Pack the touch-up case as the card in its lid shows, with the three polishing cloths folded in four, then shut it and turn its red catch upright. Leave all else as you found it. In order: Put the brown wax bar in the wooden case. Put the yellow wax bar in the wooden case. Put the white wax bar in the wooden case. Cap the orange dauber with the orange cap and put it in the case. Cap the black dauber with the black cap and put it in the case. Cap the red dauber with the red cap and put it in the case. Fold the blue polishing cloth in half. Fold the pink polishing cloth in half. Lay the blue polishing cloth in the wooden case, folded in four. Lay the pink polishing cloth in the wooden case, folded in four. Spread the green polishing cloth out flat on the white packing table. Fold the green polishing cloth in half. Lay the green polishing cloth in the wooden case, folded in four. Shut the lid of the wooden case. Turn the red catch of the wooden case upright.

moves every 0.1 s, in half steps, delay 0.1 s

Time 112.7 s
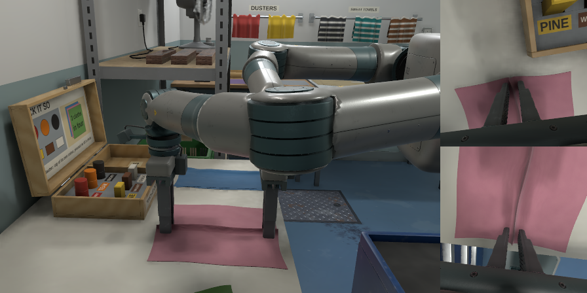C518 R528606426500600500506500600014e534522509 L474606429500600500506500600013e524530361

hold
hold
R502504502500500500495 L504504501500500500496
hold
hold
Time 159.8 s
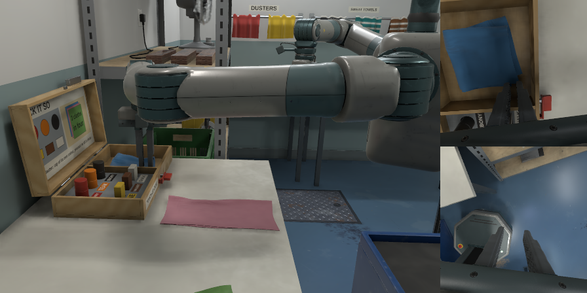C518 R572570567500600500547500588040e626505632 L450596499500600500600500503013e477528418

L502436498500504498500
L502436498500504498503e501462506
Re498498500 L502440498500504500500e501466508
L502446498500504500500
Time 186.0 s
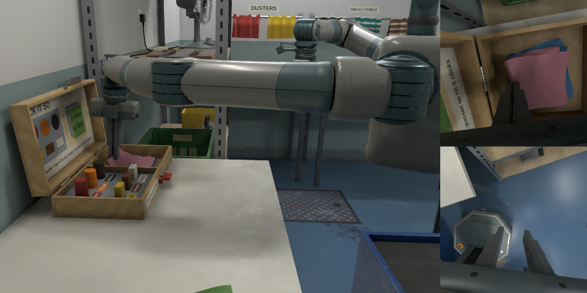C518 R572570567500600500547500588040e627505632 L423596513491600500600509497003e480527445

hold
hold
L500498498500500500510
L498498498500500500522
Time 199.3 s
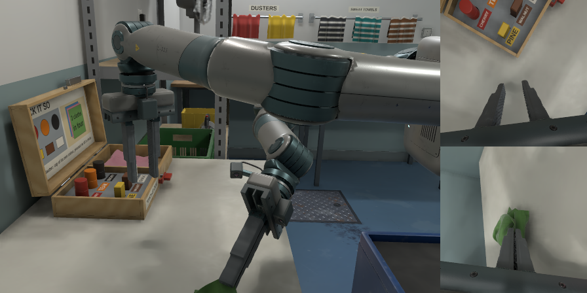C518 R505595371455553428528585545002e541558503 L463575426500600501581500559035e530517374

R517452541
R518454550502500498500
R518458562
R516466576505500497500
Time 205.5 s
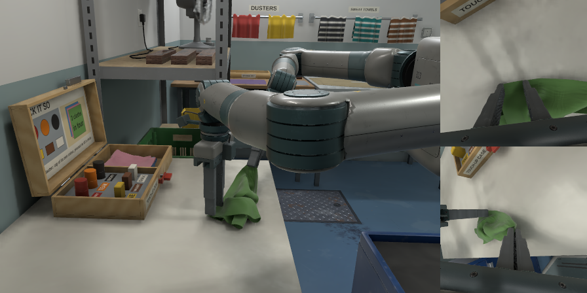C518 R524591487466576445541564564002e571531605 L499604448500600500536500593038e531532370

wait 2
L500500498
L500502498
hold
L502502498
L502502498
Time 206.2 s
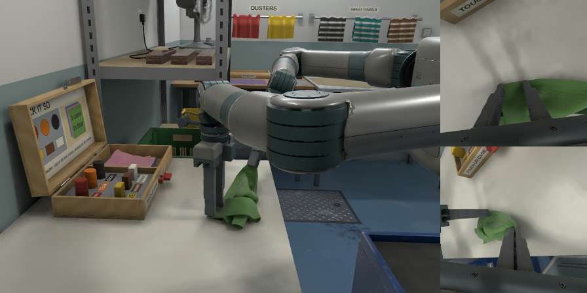C518 R524591487466576445541564564002e571531605 L499604448500600500536500593038e531533370

L500504500
L498504500
L494504501
L490504500
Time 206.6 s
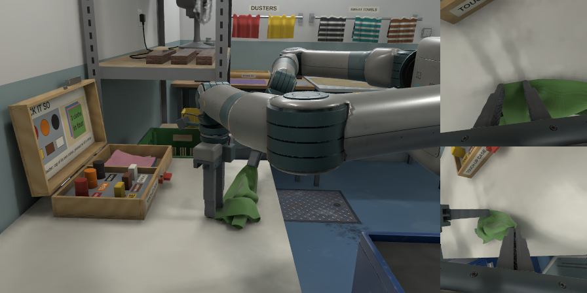C518 R524591487466576445541564564002e571531605 L499605448500600500536500593038e531533370

L488502500
L486502502
R500498498 L484502501
L482502501
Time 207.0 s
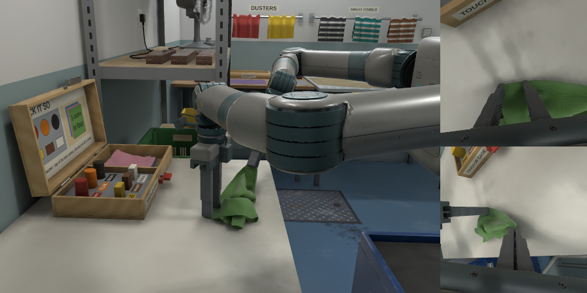C518 R524591487466576445541564564002e571531605 L497605449500600500536500593038e531533371

L480502501
L480502501
L480502501
L482502501
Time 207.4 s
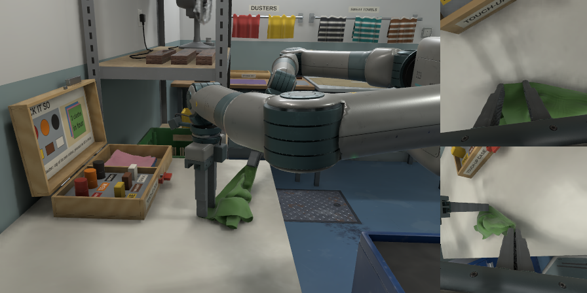C518 R524591487466576445541564564002e571531604 L494605449500600500536500593038e530533372

L480502501
L480502501
L480500501
L482500501
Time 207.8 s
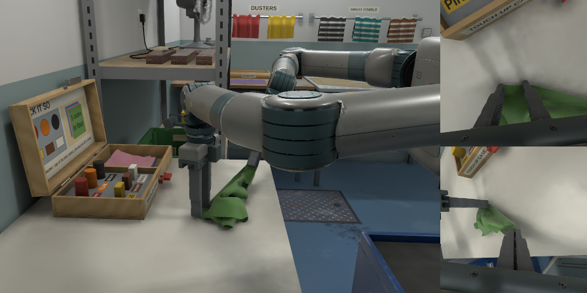C518 R524591487466576445541564564002e571531604 L491605449500600500536500593038e530533374

L484500501
L486500502
L490500500
hold
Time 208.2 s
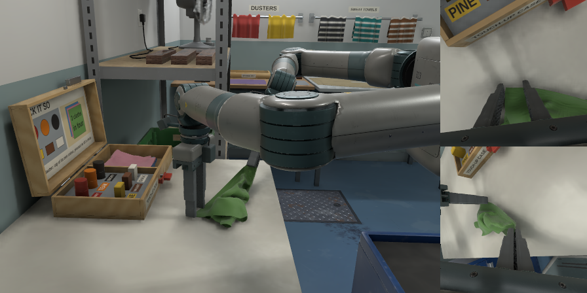C518 R524591487466576445541564564002e571531604 L487606449500600500536500593038e529534376

L498498500
hold
hold
R501502496 L502490500
R499506492 L504484501500504502500
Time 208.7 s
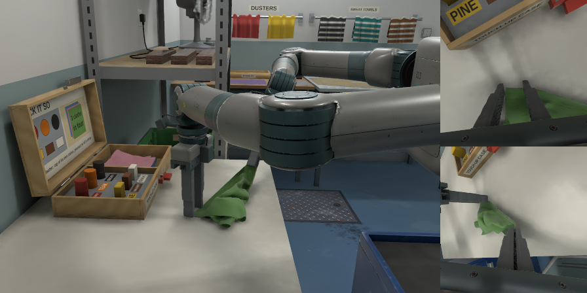C518 R524591487466576445541564564002e571531604 L487606450500600500536500593038e529534376

R496508489 L507482505500510502500
R496510487 L511486510500518500500
R496510487 L514492513500522500500
R496512487500498500500 L516498515500522500500
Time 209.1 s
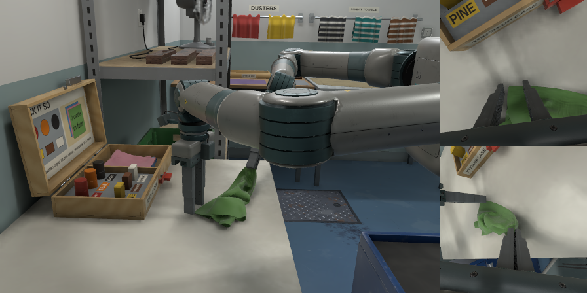C518 R523593486466576445541564565002e570532603 L488604451500600500541500591038e529533376

R494510487 L512506512500516500500
R494510487 L509512508500510500500
hold
L504506501
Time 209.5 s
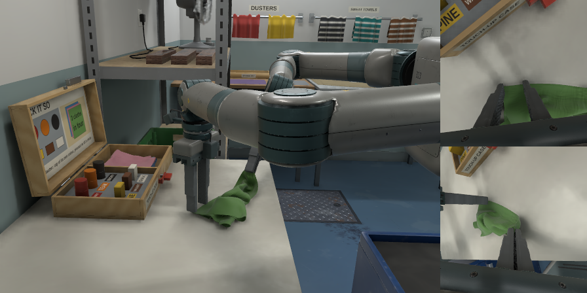C518 R522595484466576445541564565002e568533601 L489605452500600500549500587038e529534377

hold
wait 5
R503500496
L503498496
hold
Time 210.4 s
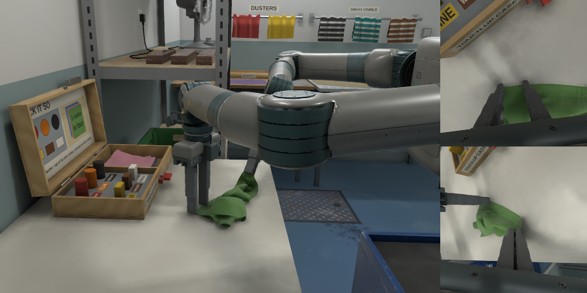C518 R522595483466576445540565565002e568534601 L489605453500600500549500587038e529534377

hold
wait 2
L500500500
L500504500
L502506500
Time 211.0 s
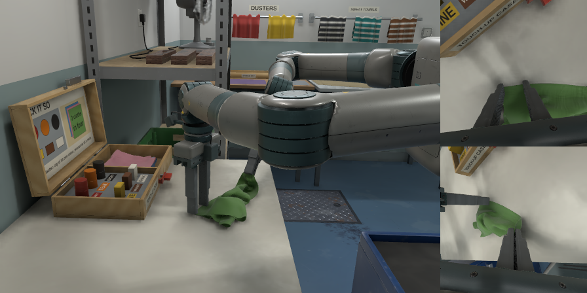C518 R522595483466576445540565565002e568534601 L489605452500600500549500587038e529534377

L502506498
L502508498
hold
L502506498
hold
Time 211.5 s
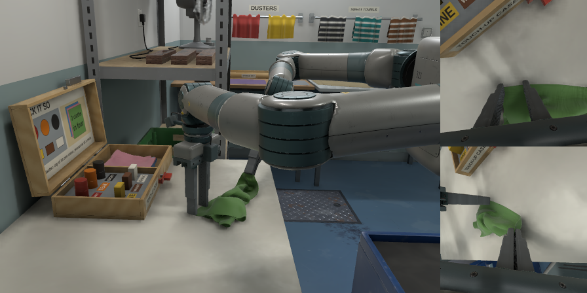C518 R522595483466576445540565565002e568534601 L489606452500600500549500587038e529534377

L502504498
hold
L502504498500500500494
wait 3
L502504500500500500496
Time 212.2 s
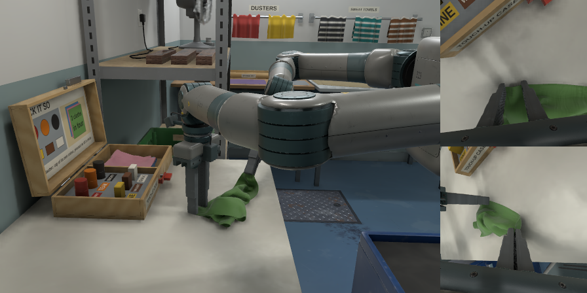C518 R522595483466576445540565565002e568534601 L489606452500600500549500587033e529534377

hold
hold
hold
L502504498502500500494
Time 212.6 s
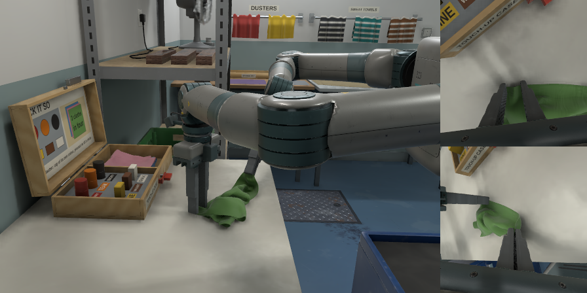C518 R522595483466576445540565565002e568534601 L489606452500600499549501587029e529534378

hold
hold
hold
L502506498500500500495
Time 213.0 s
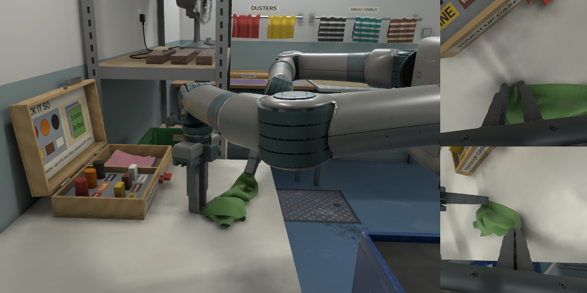C518 R522595483466576445540565565002e568534601 L489606452500600500549500587023e529534377

hold
hold
L504504499
L502504498500500500495
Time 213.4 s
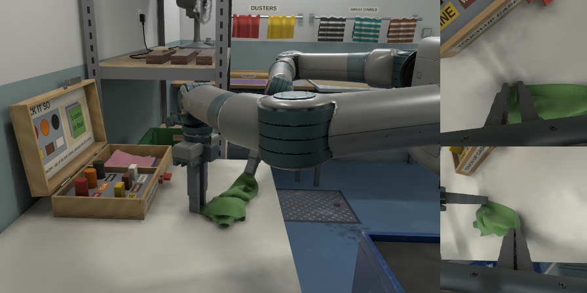C518 R522595483466576445540565565002e568534601 L489606452500600500549500587018e529534377

hold
hold
hold
L502504498500500500496
hold
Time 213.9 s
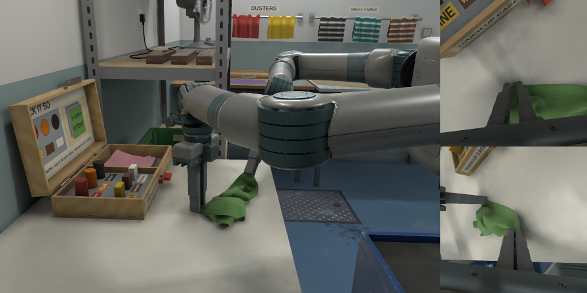C518 R522595483466576445540565565002e568534601 L489606452500600500549500587009e529534377

L504506501
hold
L504504501500500500497
hold
L502504498500500500504
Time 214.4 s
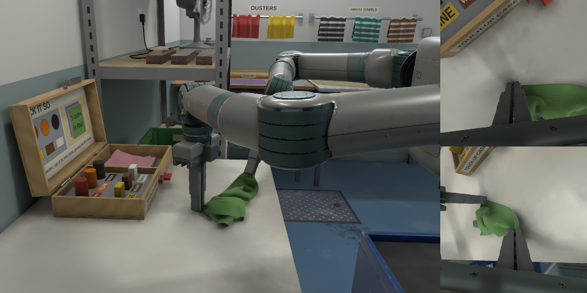C518 R522595483466576445540565565002e568534601 L489606453500600499549500587003e529534378

hold
L503506496502500500497
hold
hold
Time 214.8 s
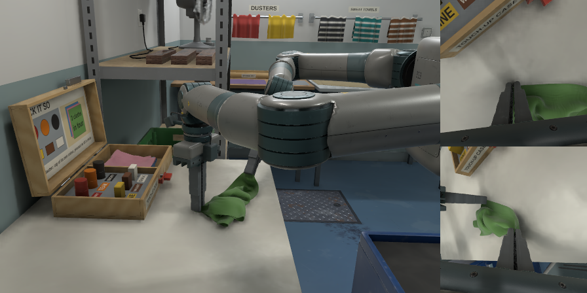C518 R522595483466576445540565565002e568534601 L489606453500600500549500587002e529534377

L502504498
hold
hold
R503484494502500500500 L502488498500504500504
R504470490 L502472498500506502500
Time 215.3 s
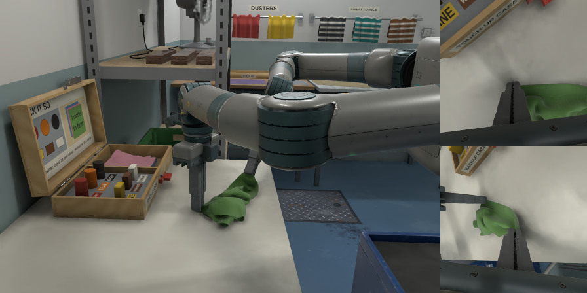C518 R522595483466576445541565565002e568534601 L489606453500600500549500587002e529534377

R504454487 L502454498500508502500
R505444483 L503440496500510500500
R507434471 L501432494498512500500
R507430457e466452462 L499428492498516500500
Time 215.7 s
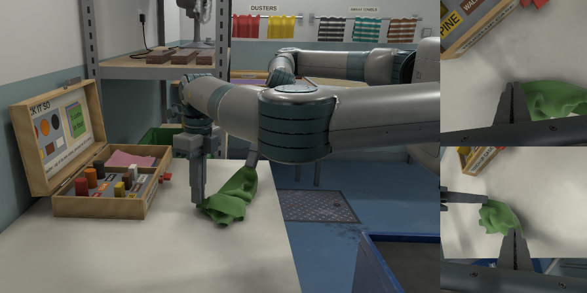C518 R522589481466577446540564565002e566531600 L489600452500600500553500585002e529532377

R510424439 L496422485500524500500
R512422427 L494418477500530500500
R514420419 L493412468500536500500e504450488
R514418415 L492408464500542500500
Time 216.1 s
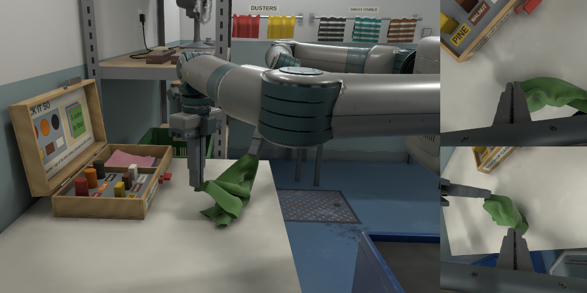C518 R523576471466577446540564565002e559521591 L488586450500600500565500576002e530524375

R514420415 L490406462500544500500
R514422415 L489406460500546500500
R511422413 L489408460498546500500
R509424412e462438414 L489408458498546500500
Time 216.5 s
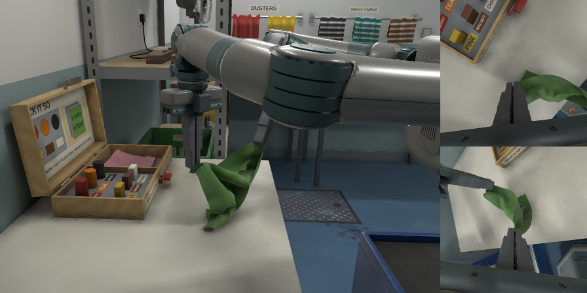C518 R525565459466577446541564565002e553514582 L487574444500600500579500561002e531518373

R507424410 L487410455498546500500
R507426410 L488410451500544500500
R505426408 L486412449500544500500e515450484
R505428408 L487412447500542500500e519436483
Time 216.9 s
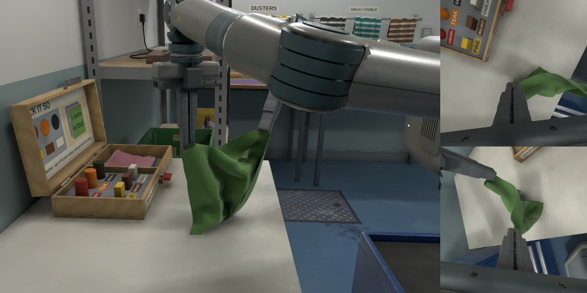C518 R526552444466577446541564565002e546502565 L484558436500600500593500537002e533510369

R503428407 L485414447500542500500e521436485
R503430409 L485414447500542500500e522434488
R503430411 L485416445500542500500e522436490
R504434416 L487416447500542502500e524434492
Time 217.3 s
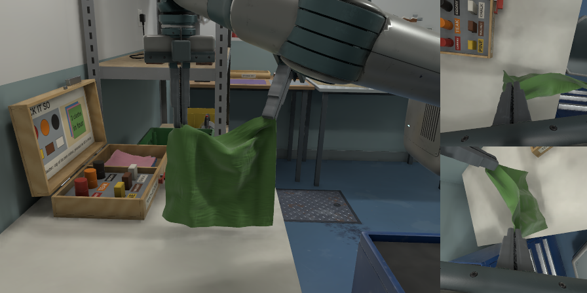C518 R526543431466577446541564566002e544496554 L482547429500600500598500518002e536502367

R504444430500502502500 L488426453498536502500e523438498
R503458446 L492438462498530502500e518452501
R504472466 L494458477
R503484484 L498476489
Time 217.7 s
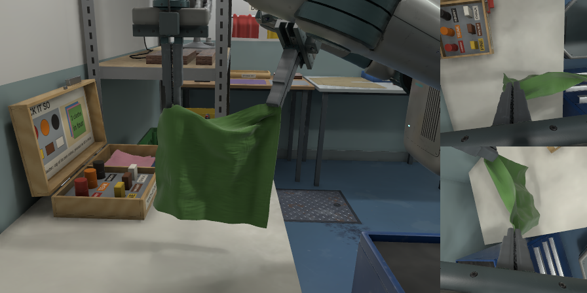C518 R526535420466577446541564565002e543489542 L480536422500600500600500499002e539492365

L501490496500504500500
R502496500 L502496500
hold
hold
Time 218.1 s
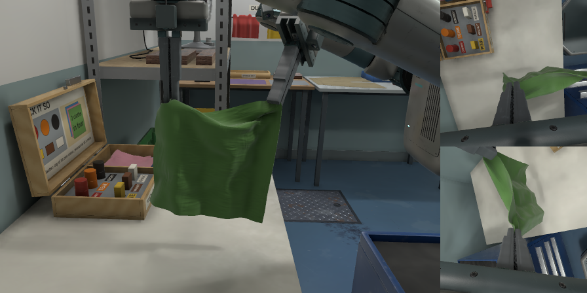C518 R526534419465577446541564565002e543488539 L479535420500600500600500497002e540490365

hold
hold
R503498505 L503498505
R503498507
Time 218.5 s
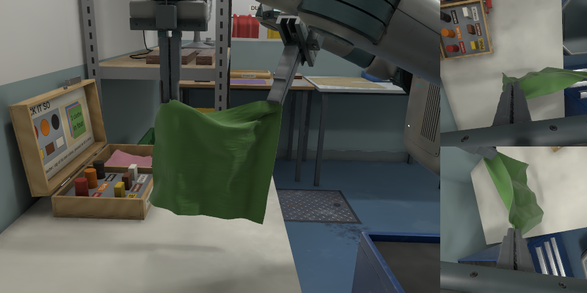C518 R526534419465577446541564565002e543488539 L479535420500600500600500497002e540490365

hold
L503496505
hold
hold
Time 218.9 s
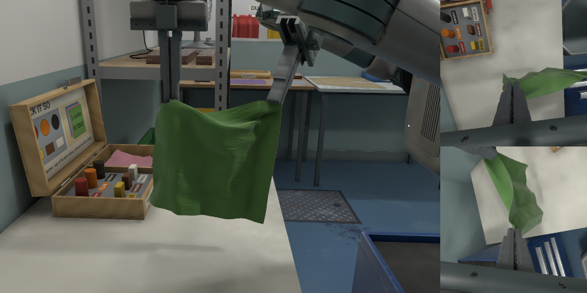C518 R526534419465577446541564565002e543488540 L479535421500600500600500497002e540490365

hold
hold
hold
hold
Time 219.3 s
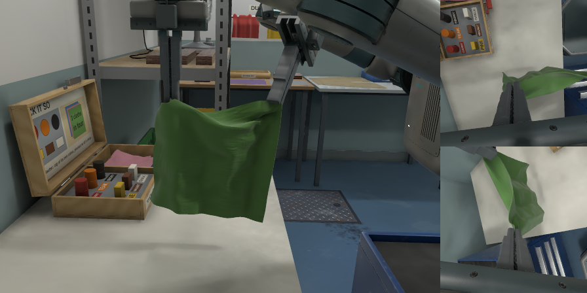C518 R526534419465577446541564565002e543488540 L479535421500600500600500497002e540490366

hold
hold
hold
hold
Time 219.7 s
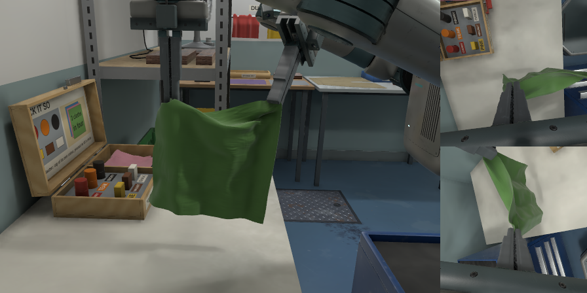C518 R526534419465577446541564565002e543488540 L479535421500600500600500497002e540490366

hold
hold
hold
hold
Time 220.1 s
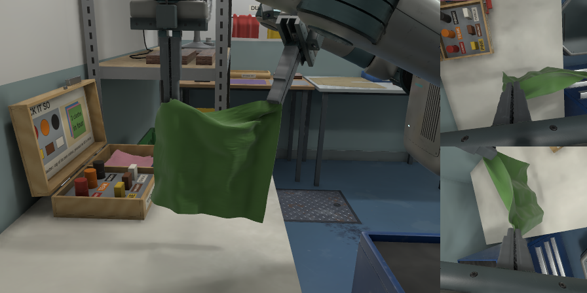C518 R526534419465577446541564565002e543488540 L479535421500600500600500497002e540490366

hold
hold
hold
hold
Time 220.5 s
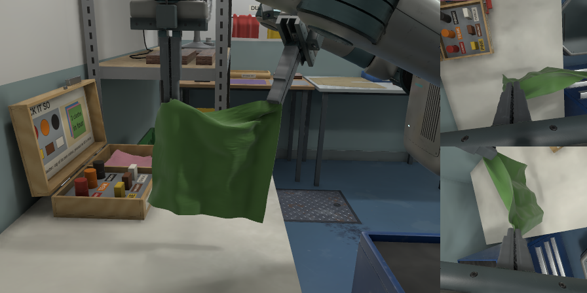C518 R526534419465577446541564565002e543488540 L479535421500600500600500497002e540490366

hold
hold
hold
hold
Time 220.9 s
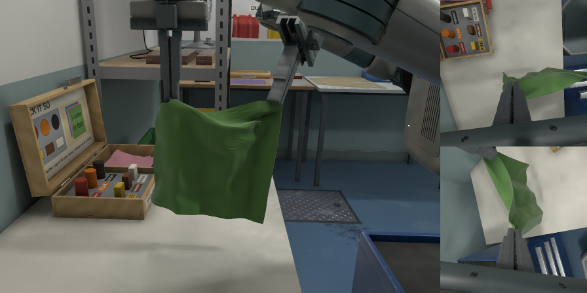C518 R526534419465577446541564565002e543488540 L479535421500600500600500497002e540490366

hold
hold
hold
hold
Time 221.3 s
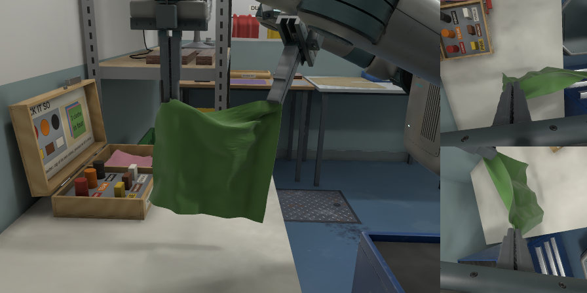C518 R526534419465577446541564565002e543488540 L479535421500600500600500497002e540490366

hold
hold
hold
hold
hold
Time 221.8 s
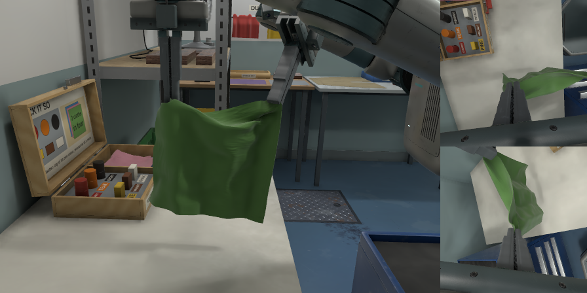C518 R526534419465577446541564565002e543488540 L479535421500600500600500497002e540490366

hold
hold
R504502501 L502506502510504500500
R504508501 L502512502519506497500
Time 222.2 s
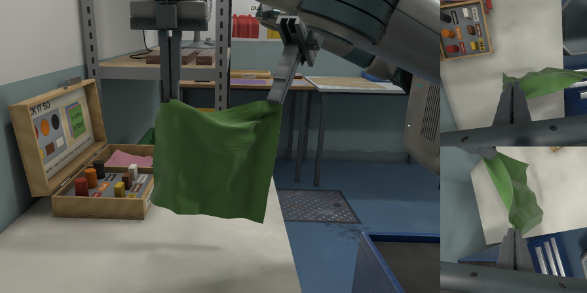C518 R526534419465577446541564565002e543488540 L479535421500600501600500496002e540490365

R504516501 L500520502529510497500
R504522501 L498524502535510496500
R504524501500500498500 L498526502541512495500
R504526503 L500526502541512495500
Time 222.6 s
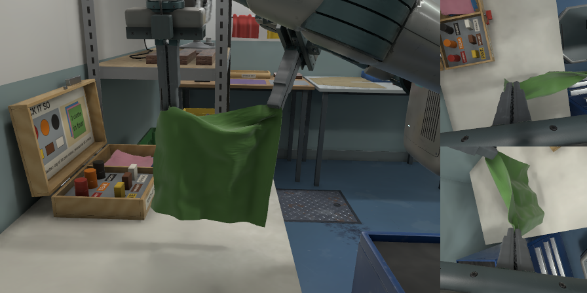C518 R526537419465577446541564565002e543490540 L479538421502598517600499491002e541497358

R504528503 L500526502543512495500
R504530503 L500524502541512495500e507558459
R504528503 L500524502541512495500e506554464
R506526503 L500522502541512495500
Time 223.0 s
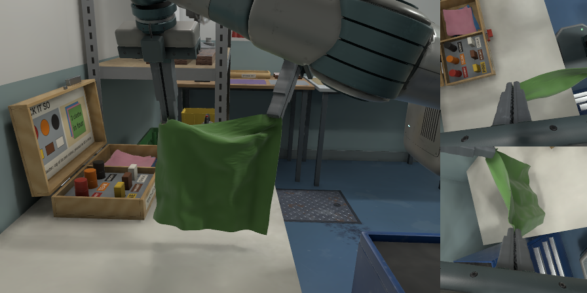C518 R527542419466577446541564565002e542493540 L478543421507592538599499484002e542506351

R506520503500498500500 L500520502539510496500
R504516503 L500518502533508495500
L500510502523506498500
hold
